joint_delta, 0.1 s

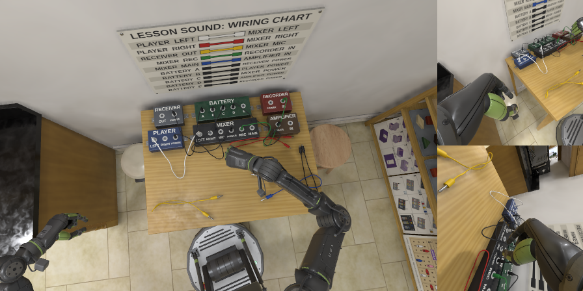R joints 40 53 -36 106 64 -58 -43, 544 -248 981, 48 -18 -86, 37 93 1, 5, tips 15 32 125, 16 61 125, 6 44 74, -10 40 66, -22 39 60. L joints 58 66 -40 82 105 -77 -8, 501 358 1073, -19 -38 -91, -90 43 2, 6, tips 15 -32 124, 15 -62 125, 6 -44 74, -10 -40 66, -22 -39 60. Torso joints 467. Base. Camera 405 -123 1965, 20 -8 -98, -38 -92 0

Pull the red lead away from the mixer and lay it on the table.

R417509488476473665357501t500500500i500501500m500500500r500500499l500500500 L500500500500500500500501t500501500i499500500m500500500r500500500l500500500 B500500500
